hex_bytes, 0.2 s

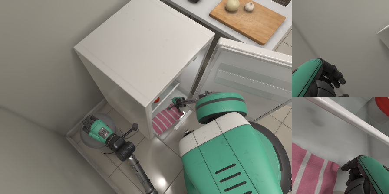R 186 1516 559, 19 96 -19, -38 25 89, 64, tips 15 -7 124, 15 99 126, 6 43 74, -10 40 66, -22 39 60. L -279 834 237, -57 70 43, 56 72 -41, 20, tips 15 -29 125, 21 -64 125, 4 -64 125, -12 -65 122, -28 -68 109. Camera 1637, -4 92 39, 100 5 0

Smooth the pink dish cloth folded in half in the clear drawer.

8767EA82A800800800573800800800800800800800800800800800800800800800800800800800800800C9D800800800800800800800800800800800800800800800
